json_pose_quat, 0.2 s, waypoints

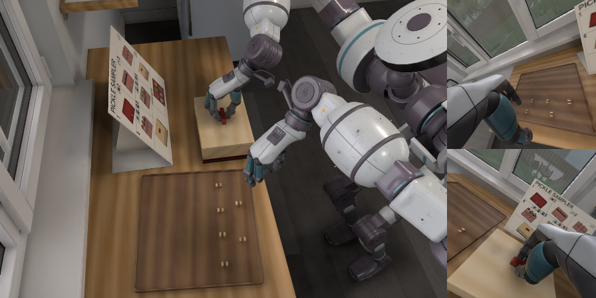R 617 -249 99, 6 1 -100, 96 -27 6, 8, tips 21 42 153, 29 70 155, 6 71 155. L 644 79 191, 0 1 -100, -97 -25 -1, 41, tips 22 -16 153, 21 -100 155, 9 -55 93. Base. Camera 1027 670 1102, -27 -59 -76, -91 41 0
{"right": {"position": [0.617, -0.249, 0.099], "rotation": [0.015, 0.795, 0.606, 0.028], "gripper": 0.008, "thumb": [0.021, 0.042, 0.153], "index": [0.029, 0.070, 0.155], "middle": [0.006, 0.071, 0.155]}, "left": {"position": [0.644, 0.079, 0.191], "rotation": [0.005, -0.790, 0.613, 0.001], "gripper": 0.041, "thumb": [0.022, -0.016, 0.153], "index": [0.021, -0.100, 0.155], "middle": [0.009, -0.055, 0.093]}, "base": [0.000, 0.000, 0.000]}

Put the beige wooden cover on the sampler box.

{"right": {"position": [0.617, -0.249, 0.091], "rotation": [0.015, 0.795, 0.606, 0.029], "gripper": 0.000, "thumb": [0.021, 0.048, 0.151], "index": [0.029, 0.066, 0.153], "middle": [0.006, 0.069, 0.154]}, "left": {"position": [0.644, 0.079, 0.192], "index": [0.022, -0.100, 0.155], "middle": [0.009, -0.054, 0.092]}}
